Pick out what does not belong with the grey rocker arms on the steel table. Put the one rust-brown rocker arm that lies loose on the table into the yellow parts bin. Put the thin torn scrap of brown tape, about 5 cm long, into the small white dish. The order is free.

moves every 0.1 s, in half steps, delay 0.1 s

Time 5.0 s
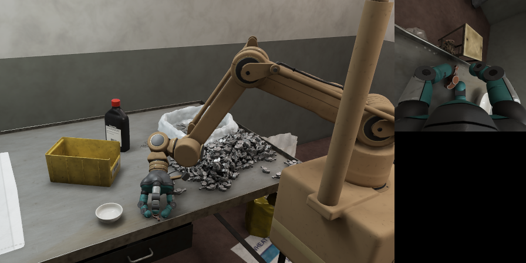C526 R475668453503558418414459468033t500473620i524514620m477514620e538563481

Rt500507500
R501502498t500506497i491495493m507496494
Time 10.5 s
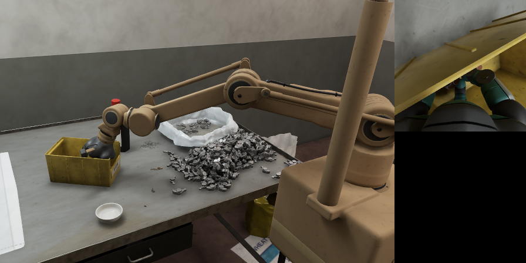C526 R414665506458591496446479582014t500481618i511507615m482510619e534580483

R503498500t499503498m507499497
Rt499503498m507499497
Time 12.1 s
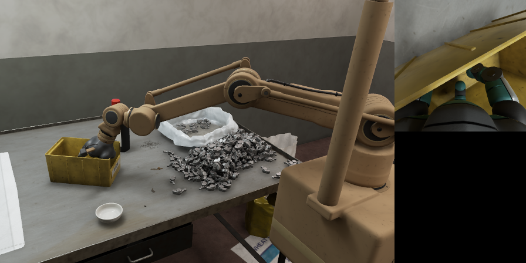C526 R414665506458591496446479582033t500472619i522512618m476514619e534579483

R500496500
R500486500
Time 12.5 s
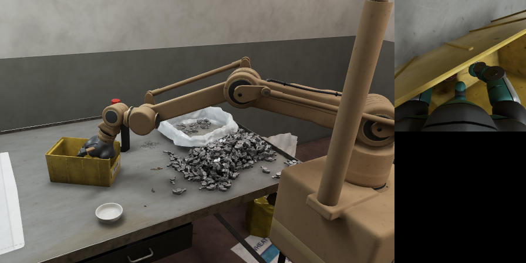C526 R414664506458591496446479582037t500471619i525514619m475515620e535579483

R500440500
R500422500
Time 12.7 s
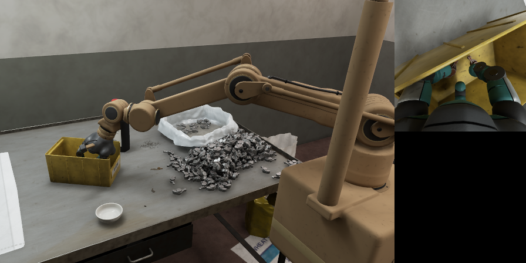C526 R414660505458591496446479582037t500471619i525514619m475515620e535575483

R501408498
R504408501
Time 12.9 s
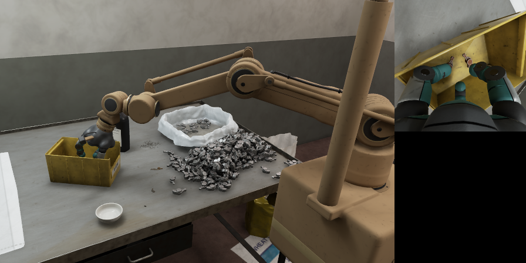C526 R414652506458591496446479582038t500471619i525515619m475515620e536570482

R510414503501500498500
R519434505500502497500
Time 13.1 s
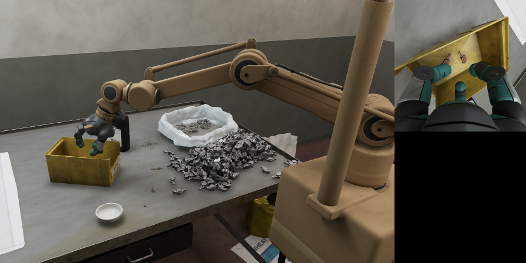C526 R414642506458591496446479582038t500471619i525515619m475515620e538564482

R529460509500504497500
R526480509500504497500
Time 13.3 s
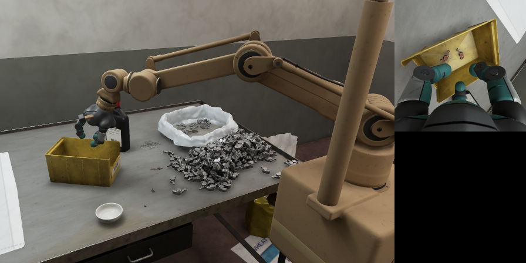C526 R416635506459591496446479582038t500471619i525515619m475515620e539558482

R515492504
R503498500501500498500
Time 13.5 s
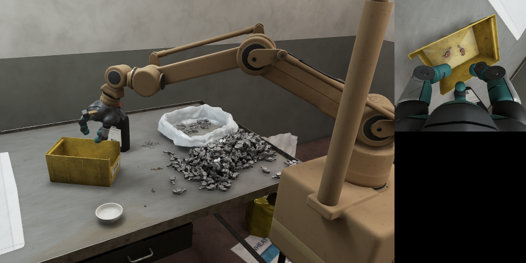C526 R419632507460591497447480583038t500471619i525515619m475515620e541554482

hold
hold
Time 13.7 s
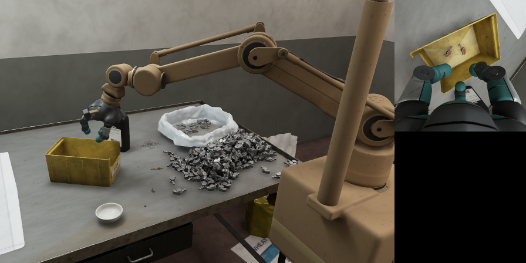C526 R419632507460592497447480583038t500471619i525515619m475515620e541553482

Rt500497501i502501501m498501501
Rt500485505i513507505m487507505
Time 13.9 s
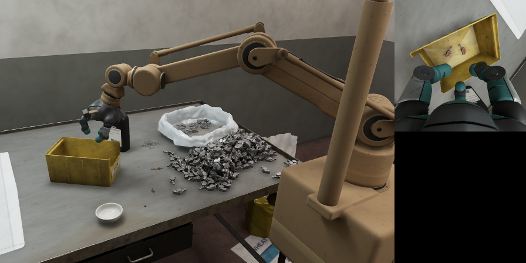C526 R419632507460592497447480583038t500471619i525515619m475515620e541554482

Rt500470505i526515505m471517505
Rt500456500i538522501m464521501
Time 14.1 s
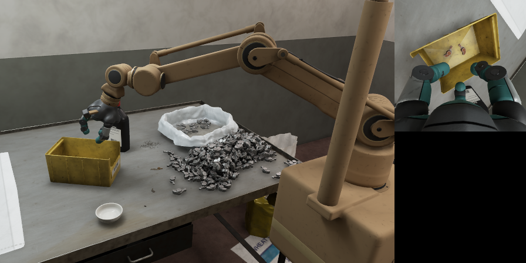C526 R419632507460592497447480583050t500464622i530518622m470517622e541554482

Rt500463497i535520497m467519497
Rm476514494
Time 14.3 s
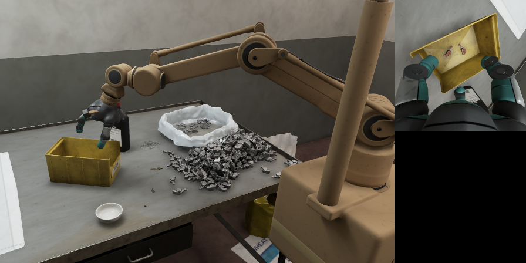C526 R419632507460592497447480583100t500438624i551530625m449530625e541554482

Rt500488496
Ri505503497
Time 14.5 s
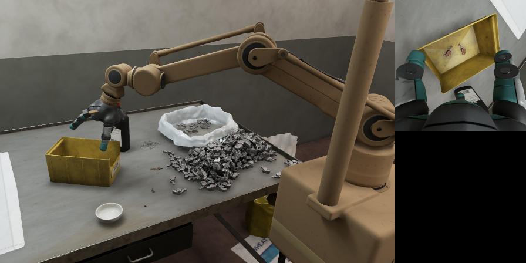C526 R419632507460592497447480583132t500424621i566538622m434538622e541554482

Rt500497499
R510502501498500499500t500503500i498499499m502499499
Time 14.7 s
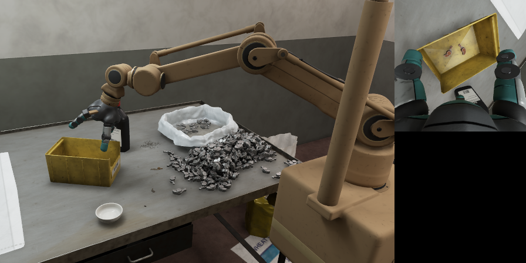C526 R419632507460592497447480583133t500420620i568540620m431540620e541554482

R524504502500502497500t500507500i495497499m506497500
R543508505501506493500t500511500i492496500m508495500
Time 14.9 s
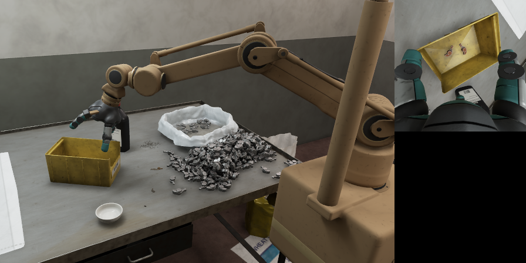C526 R421633507461592497447481583133t500422620i567539620m432539620e542553482

R557512506501508490500t500511499i491495499m509495499
R566516508500508487500t500511499i491495499m509495499
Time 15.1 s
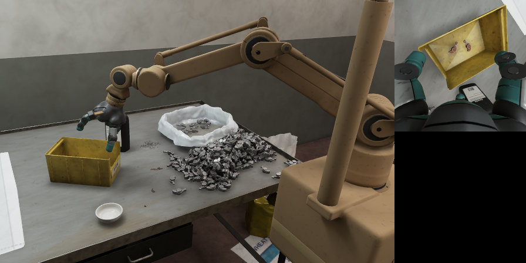C526 R426634508463593498449482584123t500428620i562536620m437536620e543550482

R572518511502508486500t500511499i491495499m509495499
R572522514502510486500t500511500i491495500m509495500
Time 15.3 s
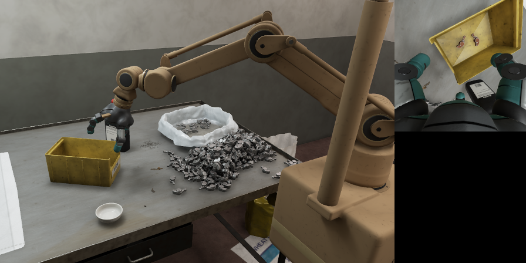C526 R433636509468595499451484585110t500435619i557533620m443533620e545546482

R572526514500510484500t500511500i490494500m510494500
R570530517500510484500t500512500i489494500m510494500
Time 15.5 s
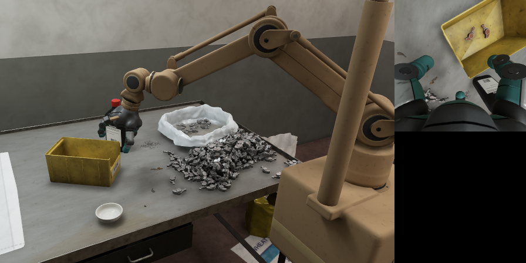C526 R441638510472596501453486587099t500441619i552530619m447530620e548542482

R568534518501510483500t500512499i490494500m510494500
R566538521501510483500t500512497i490494498m510494498
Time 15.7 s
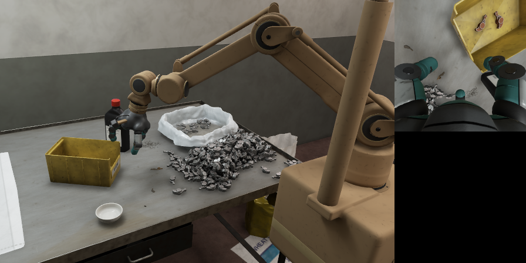C526 R448642512477597502455488589086t500448619i546527619m453527620e549540483

R560542525503510484500t500512494i490494495m510494495
R556546526502510486500t500511492i490494493m510494493
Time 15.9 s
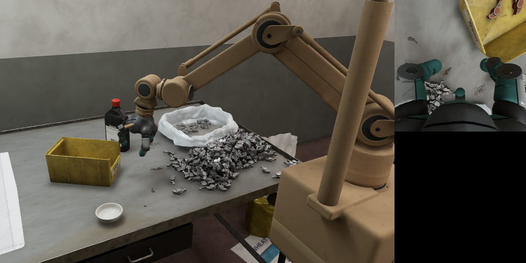C526 R455646514483599503458490590073t500455618i541524619m458524619e550540484

R552550528500510484500t500511493i490494492m510494492
R545550527502508486500t500511495i490494494m510494494
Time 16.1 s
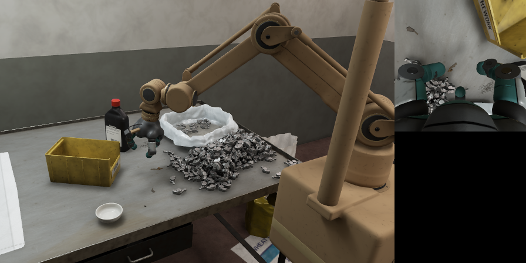C526 R461651517488599504461491592059t500462613i535520615m464521615e550540485

R536544525502508488500t500511498i490494496m510494496
R527536520501506490500t500506499i490494498m510494498
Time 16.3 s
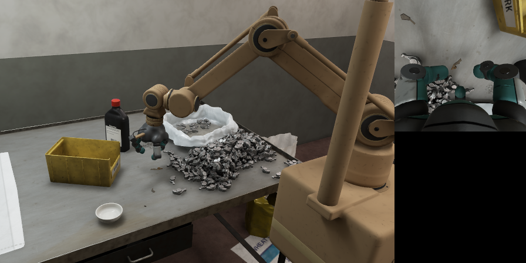C526 R465657520493600505463493593047t500468610i530517611m470517611e549543487

R520526514501504493500t500505500i494497499m506497499
R511518509501504496500t500503499i495497499m505497499
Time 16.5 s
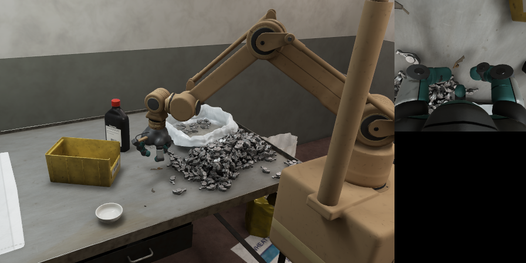C526 R468660522496600505465494593036t500473610i525514610m475514610e548545489

R505506504t500503499i498499498m502499498
Rt500501500i499499500m501499500
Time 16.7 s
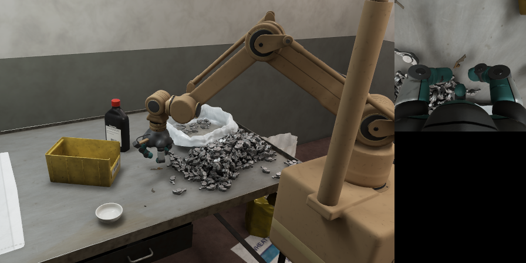C526 R469662523497600506466494594031t500474610i522513610m477513610e547546489

Rt500501499i498499499m502499499
Rt500503498i495497497m505497497
R500506500t500501500i499500500m501500500
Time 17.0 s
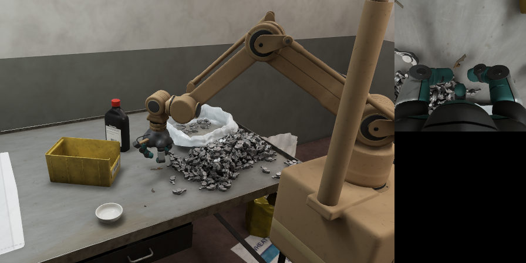C526 R469662523498600506466494594029t500475609i521512609m478513609e547547489

R499518502500504500500t500502499i498499498m503499498
R499528502500506500500t500499502i502501502m499501502
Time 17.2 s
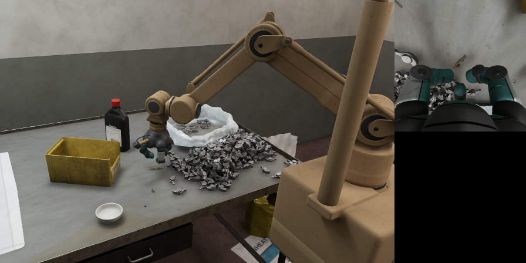C526 R469663523498600506466494594025t500477608i519511608m480511608e547547489

R499534502500506500500t500499501
R502534501500506500500
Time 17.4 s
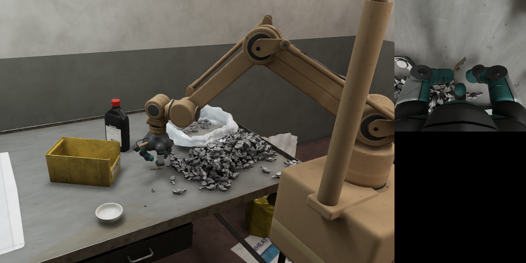C526 R469666523498600506469494595025t500477609i520511608m480511608e546549490

R502528501
R500520500
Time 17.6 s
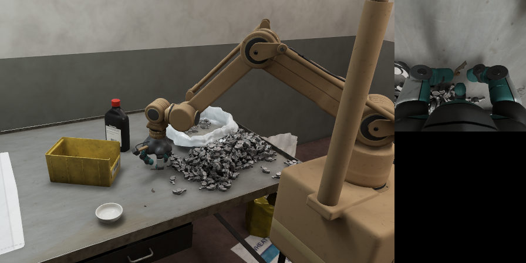C526 R469670523498600506471494595027t500476609i521512609m479512609e545552490

R500514500
R500508500
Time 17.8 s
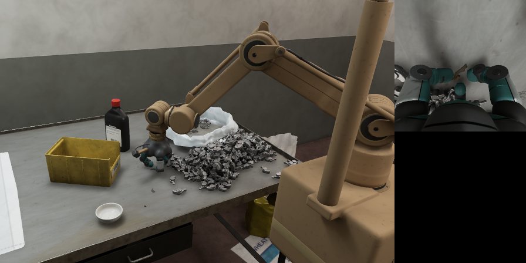C526 R469672523498600506471494595027t500476609i521512609m479512610e544554491

hold
hold
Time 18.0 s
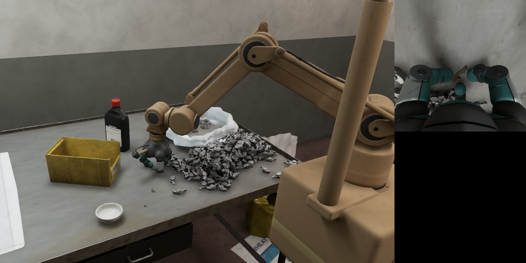C526 R469673523498600506471494595027t500476609i521512610m479512610e544554491

Rt500503501i497498500m503498500
Rt500504501i495497502m505497503
R500502500t500504500m506497503
Rt500505500i494497502m506496501
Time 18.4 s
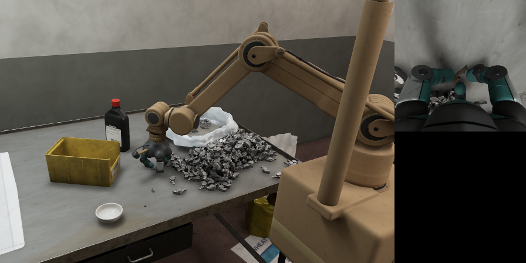C526 R469672523498600506471494595023t500478609i519511610m481511610e544554491

Rt500505500i494497500m506497499
Rm502499500
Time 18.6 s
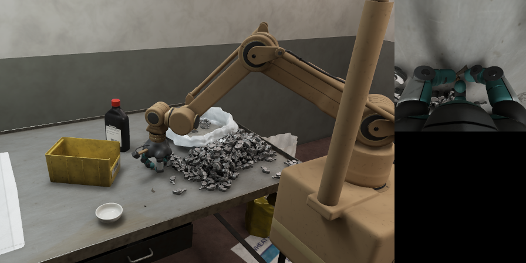C526 R469672523498600506471494595017t500481609i516510611m484509612e544555491

Rt500505500i497498500m500500501
Rt500502500i498499500m499501500
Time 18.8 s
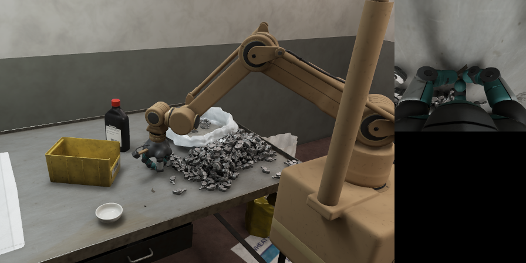C526 R469672523498600506471494595011t500484609i513508611m486508612e544554491

R500502500t500499500i497498499
hold
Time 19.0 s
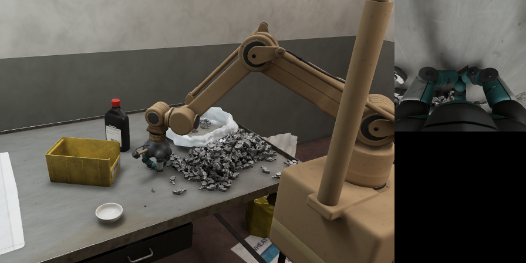C526 R469672523498600506471494595009t500485610i512507611m486508612e544554491

Ri497498498
Rt500499500i497498498
